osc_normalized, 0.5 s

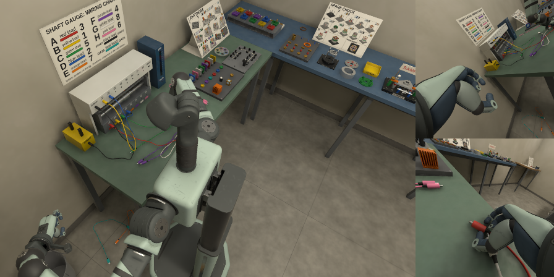R 241 -550 858, 20 -48 -85, -92 -39 0, 14, tips 14 21 90, 14 58 91, 6 37 62, -8 34 56. L 392 302 1100, 5 -41 -91, -67 67 -33, 14, tips 14 -21 90, 14 -58 92, 5 -37 62, -8 -34 56. Base. Camera -157 462 2106, 19 -59 -79, -91 -40 8

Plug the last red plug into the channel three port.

[0.007, -0.009, 0.014, 0.000, 0.000, 0.000, 0.89, 0.001, 0.028, -0.005, 0.009, -0.058, -0.002, 0.000, 0.000, 0.000, 0.000, 0.000, 0.000, 0.001, -0.003, 0.000, 0.000, 0.000, 0.000, 0.67, 0.000, 0.000, 0.000, 0.000, 0.000, 0.000, 0.000, 0.000, 0.000, 0.000, 0.000, 0.000, 0.000, 0.000, 0.000]
